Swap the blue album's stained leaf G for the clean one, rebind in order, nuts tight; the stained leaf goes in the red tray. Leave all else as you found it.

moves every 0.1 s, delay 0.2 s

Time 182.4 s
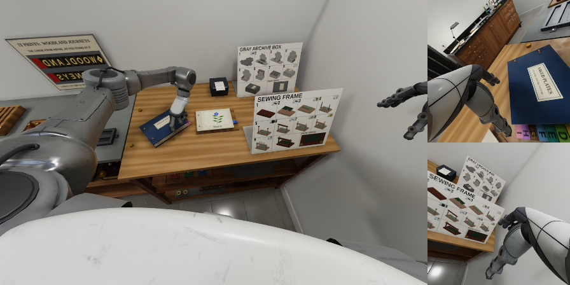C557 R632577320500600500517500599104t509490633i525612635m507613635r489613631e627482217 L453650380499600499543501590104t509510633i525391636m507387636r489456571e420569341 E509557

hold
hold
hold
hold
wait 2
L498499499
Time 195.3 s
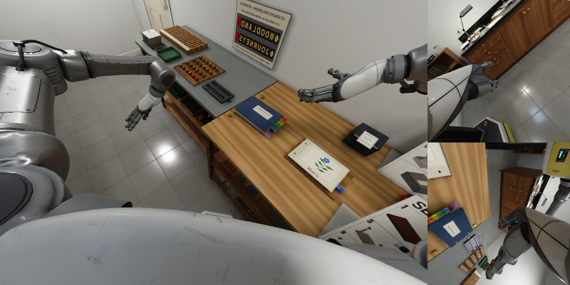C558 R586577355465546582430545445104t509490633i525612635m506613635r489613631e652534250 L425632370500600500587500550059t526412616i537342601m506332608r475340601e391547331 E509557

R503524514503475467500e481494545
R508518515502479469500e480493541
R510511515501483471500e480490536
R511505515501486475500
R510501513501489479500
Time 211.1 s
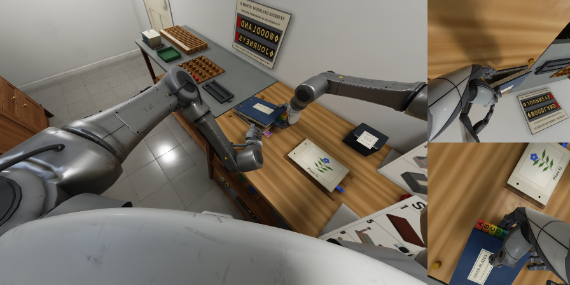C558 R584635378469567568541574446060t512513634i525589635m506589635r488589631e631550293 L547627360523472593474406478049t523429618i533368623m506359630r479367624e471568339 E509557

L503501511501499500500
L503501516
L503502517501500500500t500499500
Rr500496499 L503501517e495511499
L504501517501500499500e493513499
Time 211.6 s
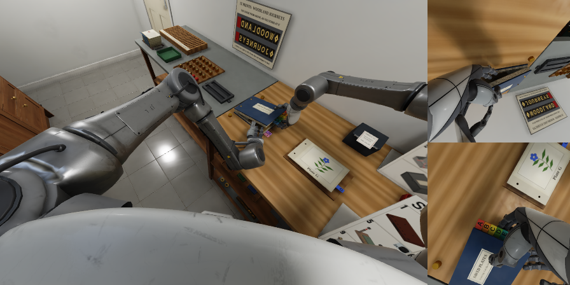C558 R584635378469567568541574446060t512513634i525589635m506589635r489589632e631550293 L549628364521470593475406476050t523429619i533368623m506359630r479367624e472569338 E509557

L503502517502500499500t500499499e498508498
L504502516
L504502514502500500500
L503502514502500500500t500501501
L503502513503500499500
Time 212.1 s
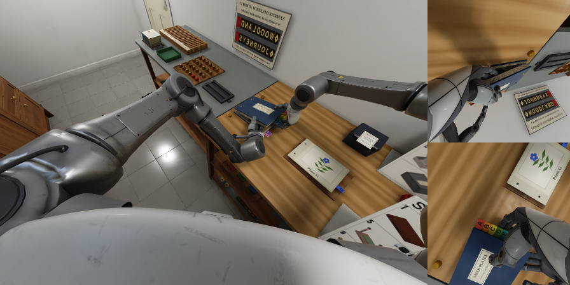C558 R584635378469567568541574446060t512513634i525589635m506589635r489589631e631550293 L552630374521468592474407473048t524428618i533368623m506359630r479367624e471572338 E509557

L502502513503499499500
L503502512503499499500
L503501512503500499500
L502500510503500499500
L500498505
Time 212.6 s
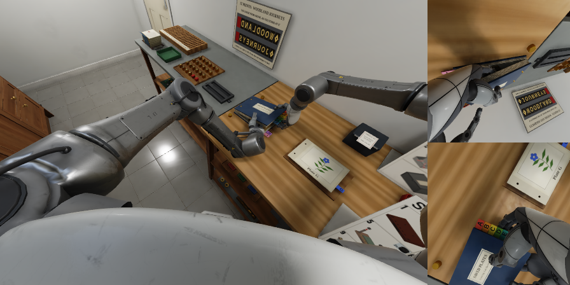C558 R584635378469567568541574446060t512513634i525589635m506589635r489589631e631550293 L554631382519462591473409468049t523429619i533368623m506359630r479367624e473575336 E509557

hold
Rr501498500 L498497500
Lt500500499
Rr500499500 Lt500499499
hold
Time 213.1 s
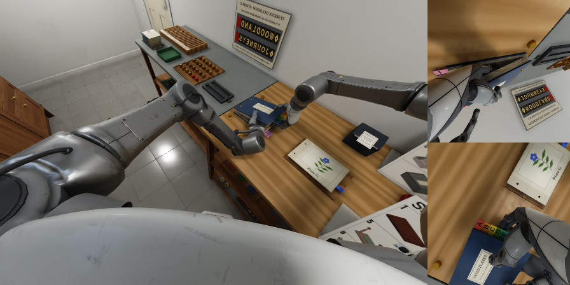C558 R584635378469567568540574446060t512513634i525589635m506589635r489588631e631550293 L555631385519460590473410465049t523428618i533368623m506359630r479367624e474576335 E509557

Rr499500500 Lt500500501
Lt500501501
Lt502487499m500501501r500501501
Rr500500501 Lt503483496i500503501m500504502r500504502
Rr500501501 Lt503483495i499507503m500509504r501508504
Lt502489494i499510505m500513506r501512506
Rr500501500 Lt501495497i500503502m500501501r500503502
Lr500502501
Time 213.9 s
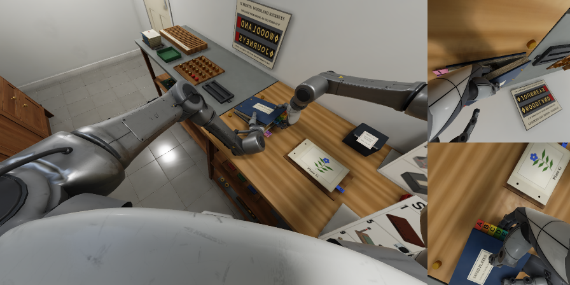C558 R584635378469567568540574446060t512513634i525589635m506589635r489588632e631550293 L555631385519460590473410465033t526416618i533370624m506363633r479369626e474576335 E509557

Li500503501m500498499r500502501
Lt501494495r501504501
Li500504502r501504502
Lt502493494r501505502
Li499505503m500501500
Lt502492493
Li499506503r501506503
Lt502491492
R501499497 Li500507503
R505500492 Lt502490491r501507503
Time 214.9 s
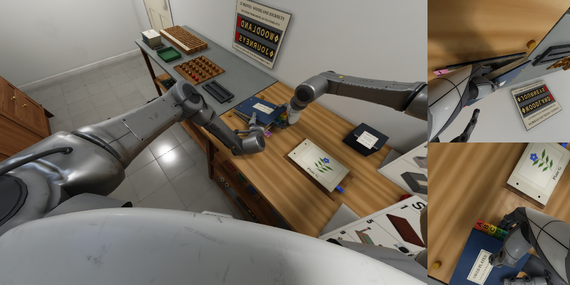C558 R584635378469567568540574446060t512513634i525589635m506589635r488589632e631550293 L555631385519460590473410465031t526415618i533371625m506364633r479370626e474576335 E509557

R507501488 Lt503489491i500508503
R508502487499499499500 L499497499r501507504
R508502486497499496500 Lt503488490r501507504
R507503484494498494500 Lt503488489i499508504r501508504
R508504483492497492500 Li499509504
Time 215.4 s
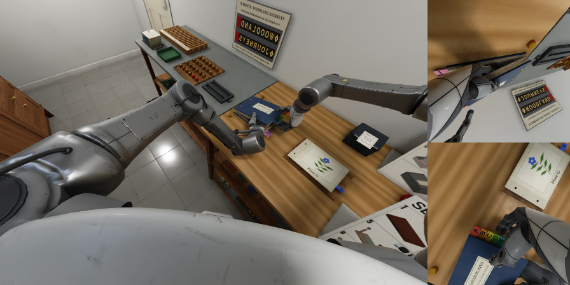C558 R587636374469567567541573446060t512513634i525589635m506589635r488589632e633549290 L555631385519460590473410465031t526415618i533371625m506364633r479371626e474576336 E509557

R509504481491497491500 Lr500509504
R508504480491497490500 Lt503487488i499510504
R508505480491496489500 Li499510505r501509504
R506503485492497491500 Lt503486487r501510504
R502501492 Li499511505
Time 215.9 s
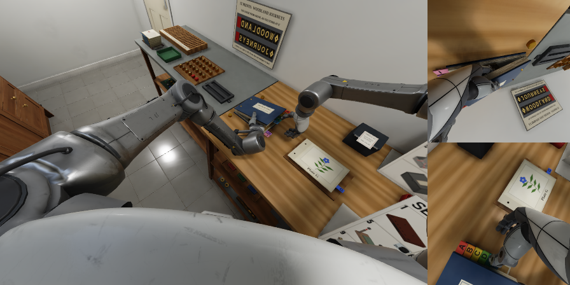C558 R592639364476580555553558439060t512513634i525589635m506589635r488589632e633547291 L555631384519460590473410466031t526415618i533371625m506364633r479371627e474576335 E509557

Lt504485486
R499499499 Lt504485485r501510504
Li499512505
Lt504484484r501511504
hold
R498498499 Lt504483484i499513505
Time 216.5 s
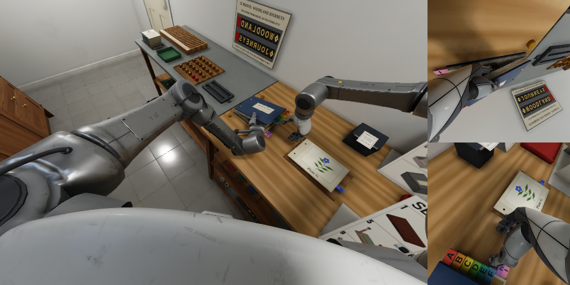C558 R594641360481585549559550436060t512513634i525589635m506589635r488589632e632546292 L555631384519460590474410466030t526414618i533371625m506364633r479371627e474576335 E509557

Lt504483483
Lr501511505
R498499499 Lt505482482i499513505
Li499514506r501512505
Rt500502500i500498500m500498500r500498499 Lt505482481
Rt501505500i500495500m500495500r500495499 L499498499501500500500
Rt501508500i500492500m500492500r500492500 L500498499501500501500t505481480i498515506
Rt502510500i500490500m500490500r500490500 L500497498502500501500t505481480r501513505
Rt500505500i500497500m500499500r500494500 L500497498502500502500i499516506e501506498
Rt502521496i499489498m500494499r500495500 L501497498502500502500t505481479e499509497
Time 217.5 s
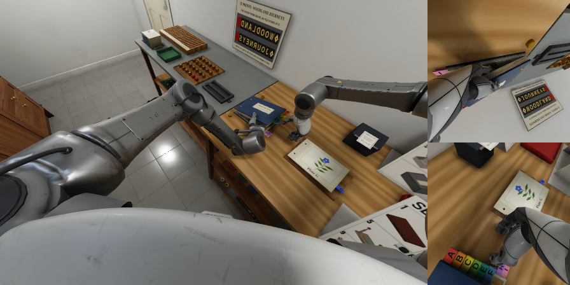C558 R594641360481585549559550436051t513517634i525584635m506584635r489585631e632546292 L555631384520460590475410465030t526414618i533371625m506364633r479372627e474575335 E509557

Rt500499500i500498500m500498500r500499500 L501497498502500501500t505481479i499517506e500508497
Rt500500501i500498500m500495500r500498500 L501496498502500501500t505481479i499518507e502504498
Rt500509498i500494499m500496499e497499503 L501497498502500501500i499519507r502511505e503503498
Rt500499500i501500500m500499500 Lt505481480i500520508e503503498
Lt505481479i500521508
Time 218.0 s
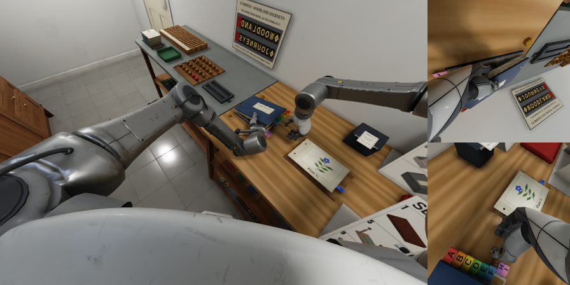C558 R594640360481585549559549436033t515527634i524575635m506577635r489577631e632546292 L556630384522459588480409463029t526412616i532369624m506364633r478373627e474577335 E509557

Rm500501501 L499497499i500522508
Ri500502501 L499497499501500499500t505482480i500523509
hold
Li500524509r502510504
Lt505482481i500525509
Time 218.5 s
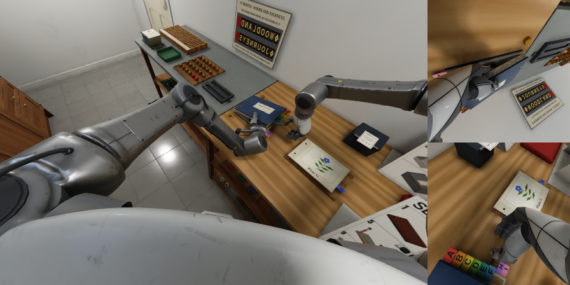C558 R594640360481585549559550436034t515526634i525576636m506576635r489576631e632545292 L557630384523459588481409463029t526412616i532369624m506364633r479373628e474577335 E509557

L499497499501499500500i500526509
L500496499502500502500i500527509
L500495499502500502500t505482481r503509503
L499495499502500501500i500527509r503508503
L499492499t505482481i500528509
L499490499501500500500r502507503
L499488499i500529509
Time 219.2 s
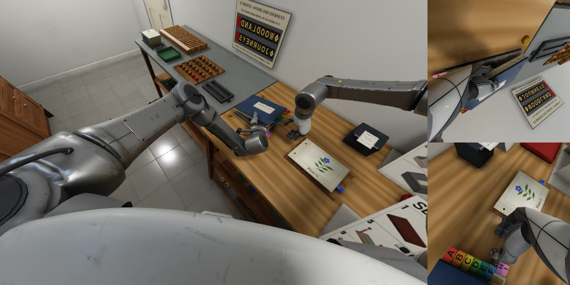C558 R594640360481585549559550436034t515526634i525576636m506576635r489576631e632545292 L557629383524459588484409462029t526413617i532370624m506364633r479374628e475576335 E509557

L498488499r502506503
L498488499i500529509
L499489499i499530509
L499489500r502506503
L499489500
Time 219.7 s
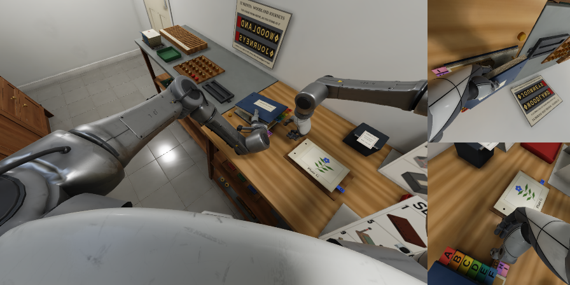C558 R594640360481585549559550436034t515526634i525576636m506576635r489576631e632545292 L557625383525460588485409462029t526413617i533371625m506364633r479373628e474573336 E509557

L499492499i499531509
Lr501506502
hold
hold
L498490499
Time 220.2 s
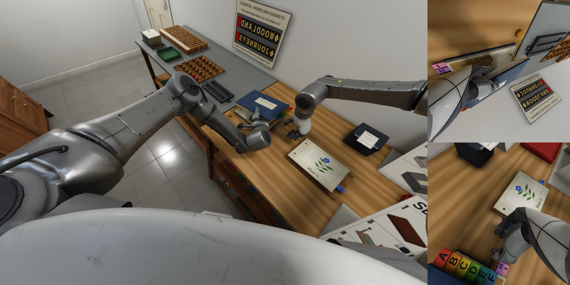C558 R594640360481585549559550436034t515526634i525576636m506576635r489576631e632545292 L557621384525460588485409462029t526414618i533372625m506364633r480373628e474571337 E509557

L497483500t505481479
L493481503502500500500
L488482506t505480479i498530509r500506502
L482483510503500500500i498530509
L479484512503500500500
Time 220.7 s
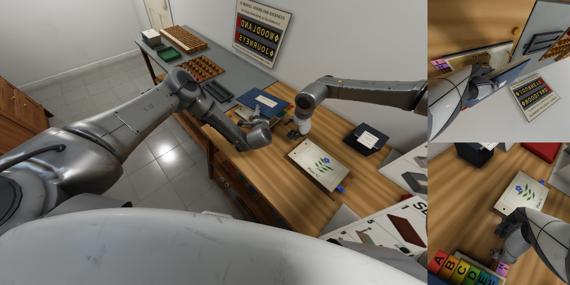C558 R594640360481585549559550436034t515526634i525576636m506576635r489576631e632545292 L556617384525459588485409462030t526414618i533372625m506364633r480373627e472568339 E509557

L477484513503500500500e484485507
L477483513503500500500r500505503
L478483513503500501500
L478484513503500501500r500504503
L477483513503500500500
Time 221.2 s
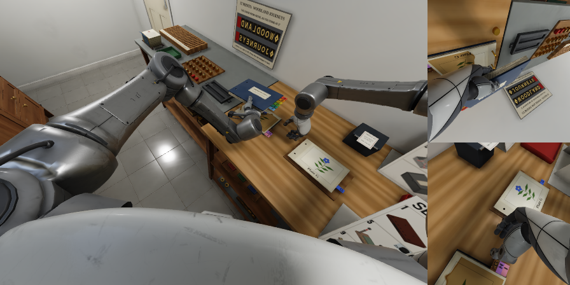C558 R594641360481585549559550436034t515526634i525576636m506576635r489576631e632545292 L546609391526457587486410459030t526414618i533373626m506365633r479373627e462560343 E509557

L477484513503500500500
L477484513503500501500r500505502
L478483513504500501500i498530508
L478483513e484486502
L478483512503500500500r500504501
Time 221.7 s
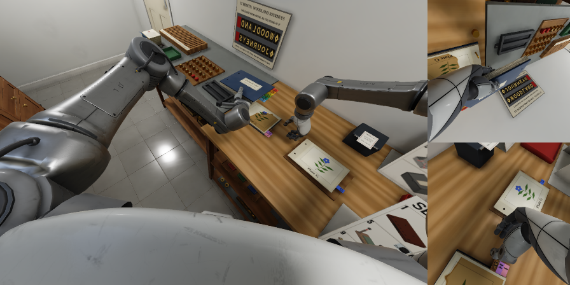C558 R594641360481585549559550436034t515526634i525576636m506576635r489576631e632545292 L535602398527455585489411457030t526415618i533373626m506365633r479373628e451552345 E509557

L477483513503500501500
L477483513503500501500
L477484513503500500500i497530508
L479485512503500500500
L486489507r500504502
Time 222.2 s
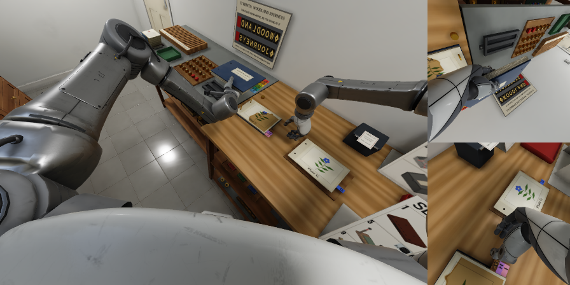C558 R594640360481585549559550436034t515526634i525576636m506576635r489576631e632545292 L523593406529453584491412454030t526415618i533373626m506365633r479373627e441544346 E509557

hold
hold
hold
Lr500503502
hold
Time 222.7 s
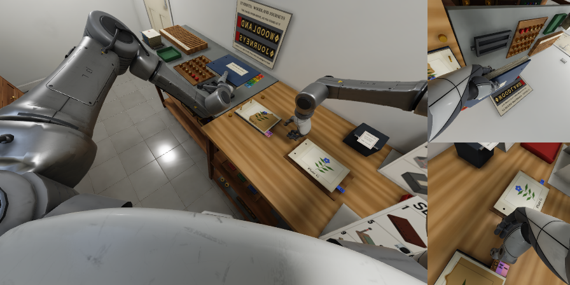C558 R594640360481585549559549436034t515526634i525576636m506576635r489576631e632545292 L518590409529452583491413452030t526415618i533373626m506365633r479373627e436541346 E509557

R496501501
R492506506
R488511511
R487512512500499499500 Lt505479478r501504501
R487511512
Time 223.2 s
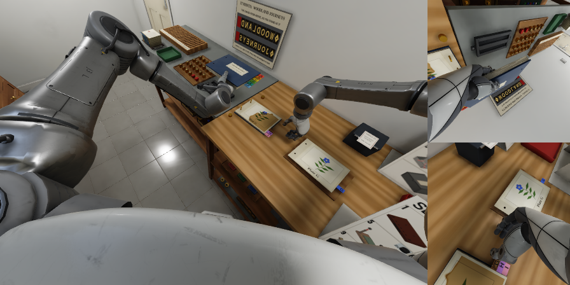C558 R593643362481585549559549436034t515526634i525576636m506576635r489576631e629548295 L518590409529452583491413452030t526415618i533373626m506365633r479372628e436541346 E509557

R488511511
R489509510
R490507509 Lr500503502
R491503507
R492500506
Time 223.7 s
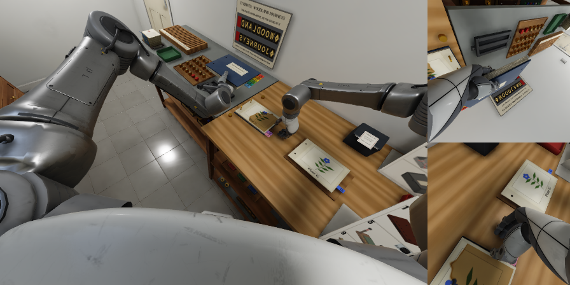C558 R587649368482586548560549437034t515526634i525576636m506576635r489576631e624552301 L518590409529452583491413452030t526415618i533373626m506365633r479373627e436541346 E509557

R493498505
R494497505
R494494504502499502500
R495491502505499504500r500497500 Lt506479477
R498488500508498507500
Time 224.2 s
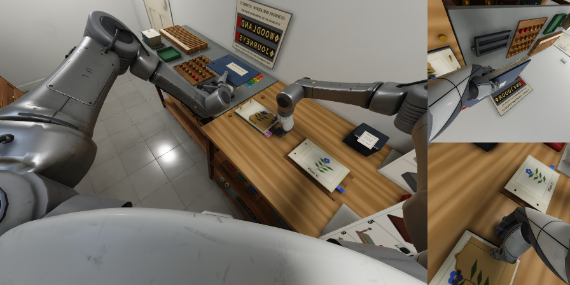C558 R584650372482586548560549437034t515526634i525576636m506576635r489578631e620554304 L518590409529452583491413452030t526415618i533373626m506365633r479372627e436541346 E509557

R500486499511497510500r500496500
R501486498513497511500
R501487497514497512500
R500490499513497512500
R498493502513497512500r500500499 Lt505479478
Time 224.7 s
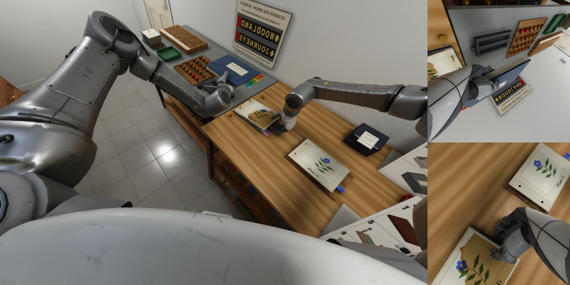C558 R582644374468573560555566448034t515526634i525576636m506576635r489576632e628552296 L518590409529452583491413452030t526414618i533373626m506365633r479372627e436541346 E509557

R496497505513497511500
R496500506513497511500
R497502507512497511500
R500504507512496511500
R503504507512495510500r500501500 Lr500504501
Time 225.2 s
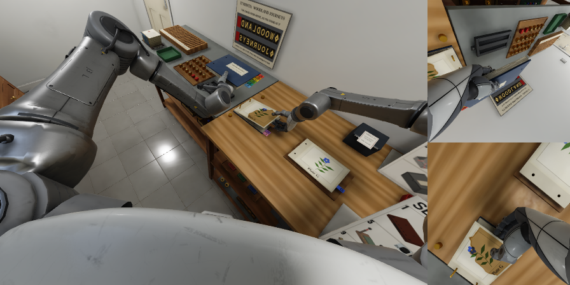C558 R581640377452548573540586470034t515526634i525576636m506576635r489576631e637556285 L518590409529452583491413452030t526415618i533373626m506365633r479372627e436541346 E509557

R506504506513495509500
R506503504510496506500 Lt505479478
R503501501505498503500i500499499
hold
Lr500503502
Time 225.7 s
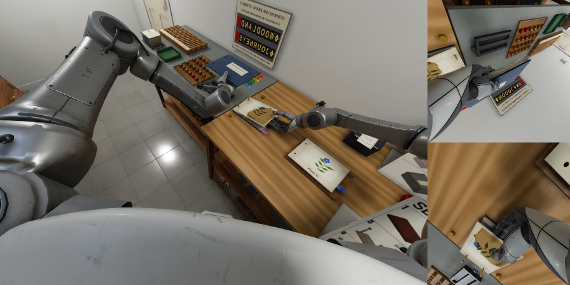C558 R583642381439524576527596491034t515526634i525576636m506576635r488576631e640567276 L518590409529452583491413452030t526414618i533373626m506365633r479373627e435541346 E509557

hold
hold
hold
Lt505480479
Ri499500501
R498498498
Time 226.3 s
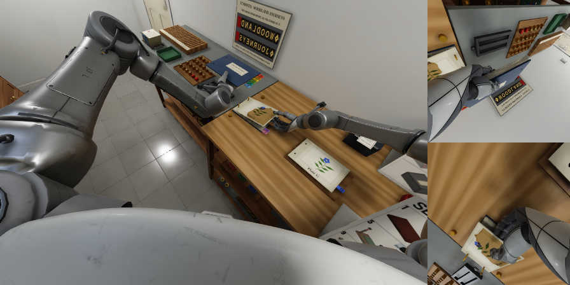C558 R583642381439522576526596493034t515526634i525576635m506576635r488576631e640568275 L518590409529452583491413452030t526415618i533373626m506365633r479372627e435541346 E509557

Li498529508
Ri500499500
Ri501498500m500498500r500499501
Rt501503501m500495500r500496501
Rm500495500
Rt501504500m500495500r500494500
Rt501505500m500495500r500494500 Lr501503502
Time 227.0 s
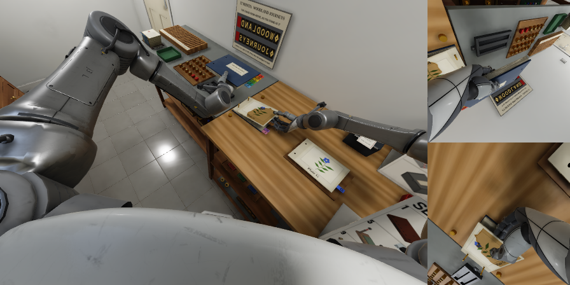C558 R583642381439522576526596492029t515528634i525575636m506572635r489573632e640568275 L518590409529452583491413452030t526415618i533373626m506365633r479372627e435541346 E509557

Rt501505500m500500499r500494500
Rm500502500r500494500
Rt501504500r500494500 Li497529508
Rt501505500r500494500 Lr500504501
Rr500499499
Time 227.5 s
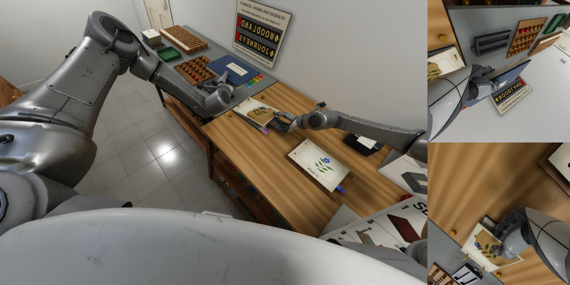C558 R583642381439522576526596493023t516534634i525574636m506571635r489565632e640568275 L518590409529452583491413452030t526415618i533373626m506365633r480372627e435541346 E509557

Rt501504500
Rt501504500
Rt501504500r500501500
Rt501504500
Rt501504500
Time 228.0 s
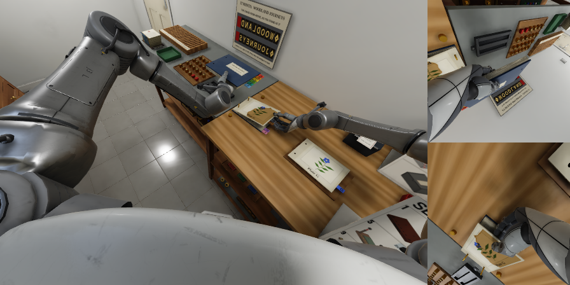C558 R583642381439522576526596493017t517540634i525574636m506571635r488564631e640568275 L518590409529452583491413452030t526415618i533373626m506365633r479373627e435541346 E509557

Rt501504500 Lt505480480
Rt500503499i499495499m500498500r500501500
Rt500505498i499493499m500497499r501500500
Rt500505498m500497499r500499500
Rt500504498i500496499m500498499 Lr500504502
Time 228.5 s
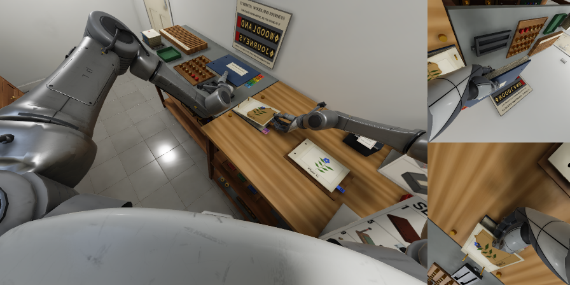C558 R583642381439522576526596493009t518546634i525572635m506570635r488565631e640568275 L518590409529452583491413452030t526415618i533373626m506365633r479372627e435541346 E509557

Rt500504499i500497499m500498500 Lt505480479
Rt500503499i500497499
Rt500504499
Rt499499500i500499500 Lt505479478
R499498498501500500500t499499500r500499500 Lr500503502
R499496497503500502500t499498501
R500492497504500504500t499500500
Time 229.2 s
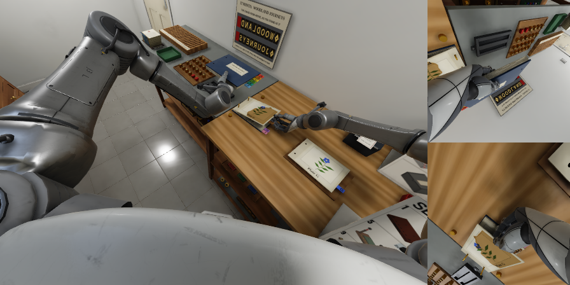C558 R583642381439522576526596493000t519552632i524567634m506567635r488564631e640568275 L518590409529452583491413452030t526414618i533373626m506365633r479373627e435541346 E509557

R500489497504500503500t499501500i500499500
R499486498t499501500 Lt506479477r500504502
R498482499t499501500
R497480499499500499500t499501500m500499500
R498479499497500497500t500503499i500498500m500498500r500499500e500479509
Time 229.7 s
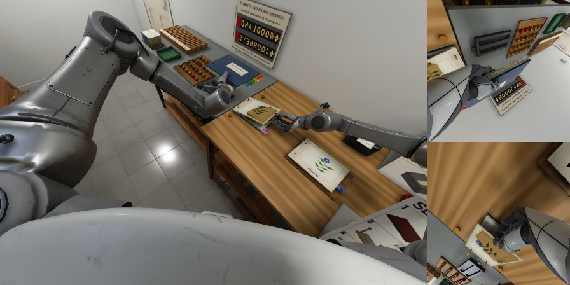C558 R583638381438516577522598497000t519551632i524566635m506567635r488563631e642569272 L518590409529452583491413452030t526414618i533373626m506365633r479372627e435541346 E509557

R498478500497500497500t500504498i500497499m500498499
R498485500t499494502i500500501m500498500r500497500
Ri500497501m500496501r500495500
Rm500497501r500495500
Ri500495500m500496500r500495500
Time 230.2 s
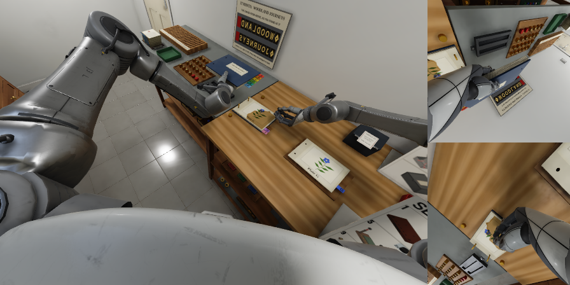C558 R583629381439520576525597494000t519552632i525565635m506565634r489562631e643559274 L518590409529452583491413452030t526414618i533373626m506365633r479373628e436541346 E509557

Ri500494500m500495500 Li498529508r501503501
Ri500494500m500495500
Ri500494499m500495500
Rt501514495i499491496m500496498 L499499498500500500500
Rt504533484i496481491m500492495
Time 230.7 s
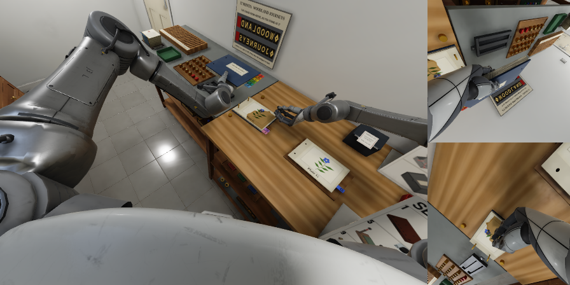C558 R583629381439520576525597494000t518545634i525558636m506557635r489555631e643559274 L518590409529452583491413452030t526414618i533373626m506365633r479372627e436541346 E509557

Rt507547469i494474485m499488492
Rt507546469i493473485m499488493
Rt509540471 L498497499
Rt508535472i493471484m500497498 Lr500504501
R501500493494501495500t506525481i495479489m501504502r500504500
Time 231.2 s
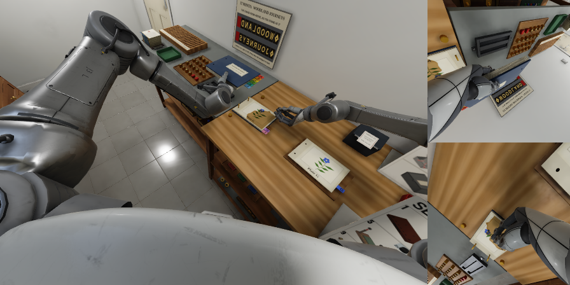C558 R583629381439520576524597494000t520556631i527560636m505547629r489555631e643559274 L518591409529453583492412453030t526414618i533373626m506365633r479372627e435541346 E509557

R504501487487503489500t500496496i499497497m501514504r500511500 Lt505479478
R506501485484505485500t495471502i503513500m500527507r500514500 Lr500503502
R507502485483505484500t494466503i507516501m501524506r500516500
R507502485482505484500t495471504i502515501r500512500
R507502485482505484500t498488501i501506500m501508501
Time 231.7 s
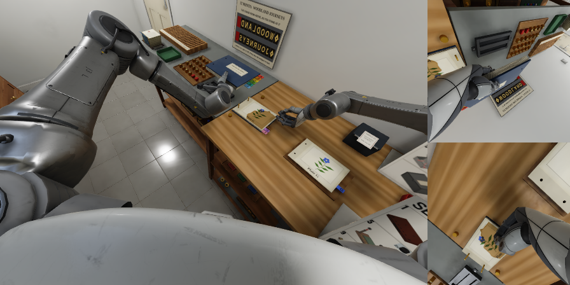C558 R585630377445539574536591479000t519551628i524564635m506556631r488565631e642552278 L518590409529453583492412453030t526414618i533373626m506365633r479372627e435541346 E509557

R507503485482505484500t499497501i500500499 Lr500504502
R506504485482504484500t500500501
R504504488484504485500t500501501i499499500
R501506491486504487500t500502501i500499500
R495510497490503491500
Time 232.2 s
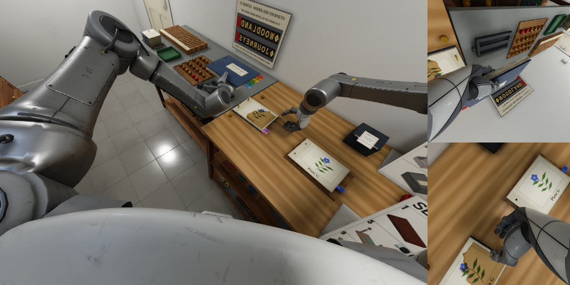C558 R591634369467573560555566449037t514523633i525578636m507575635r488576631e635544288 L518590409529453583492412453030t526414618i533373626m506365633r479372627e435541346 E509557

R489514503495501495500
R487516507498501498500i500499500
R487517509t500501500i499499499
R488516509
R489515509
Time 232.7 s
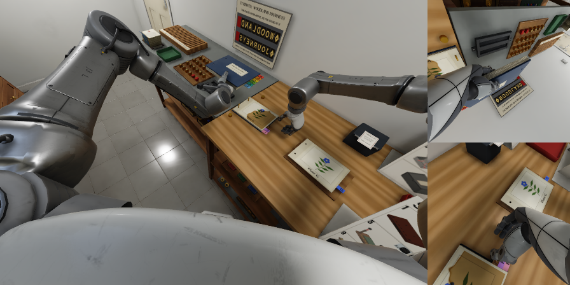C558 R589641368480585548561549438035t514525634i525577636m507575635r488577631e626547299 L518590409529453583491412453030t526414618i533373626m506365633r479372627e436541346 E509557

R490512509 L499497499
R490509508
R491505507
R492501506
R493497505
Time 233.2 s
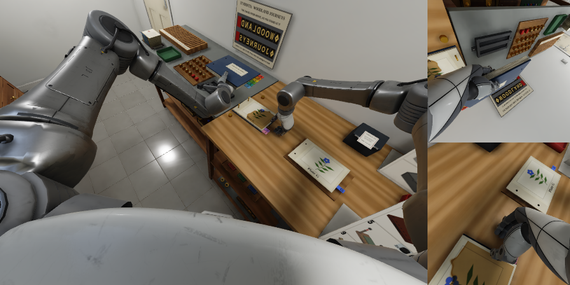C558 R583649374481585548561549438034t514525634i524576635m507575635r488577631e619554304 L518590409529453583491412453030t526414618i533373626m506365633r479372627e436541346 E509557

R493495505
R495493504503499502500r500498500
R497490502506498505500
R500487499510498509500
R501484497514497512500r500499500
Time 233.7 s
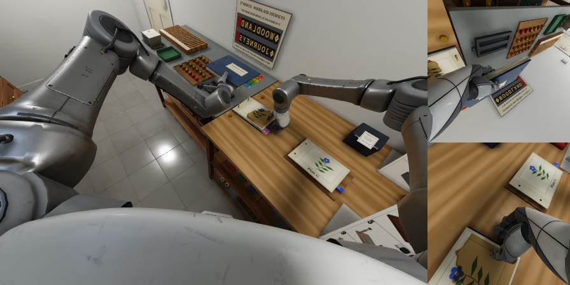C558 R580649377479584550561551439034t514525634i524576635m507575635r488577631e617555306 L518590409529453583491412453030t526414618i533373626m506365633r479372627e436541346 E509557

R501484497516496514500
R500487499516496514500e525501474
R498492503515497514500 Lt506479477
R495497507515497514500
R496502508515496514500r501499499
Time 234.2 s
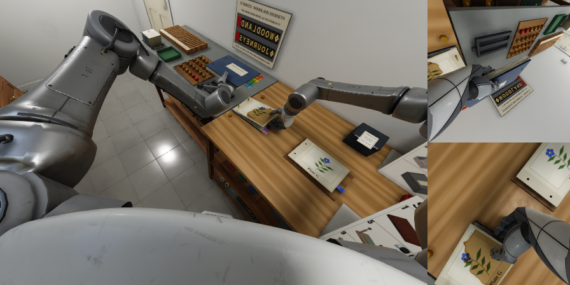C558 R579641379460563566550576458034t514525634i524576635m507575635r488576632e630553294 L518590409529453583492412453030t526414618i533373626m506365633r479372627e435541346 E509557

R499504508515495513500
R504505508514494512500r500501500
R507505507514493511500
R507504504510496507500
R504501500505499503500
